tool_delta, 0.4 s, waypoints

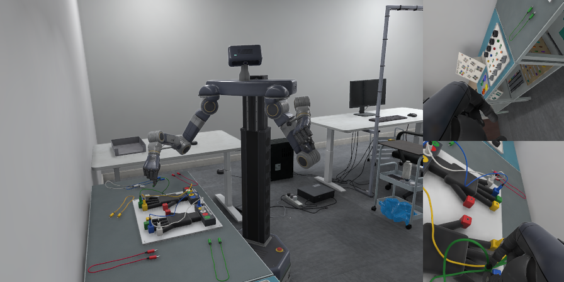R -310 580 1451, -8 100 -1, -2 -1 -100, 0, tips 14 36 124, 16 58 125, 7 45 63, -10 43 56, -22 42 51. L 410 377 1274, 42 76 -49, 76 0 65, 12, tips 15 -28 124, 15 -66 125, 7 -44 74, -10 -40 66, -22 -39 59. Base. Camera 1451, -1 25 97, 100 4 0

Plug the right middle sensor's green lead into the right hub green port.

R572491481500532516499t501506498i501493498m500499501r500500500l501499501 L500500500500500500501t500500500i500499500r500500500l500500500 B500500500
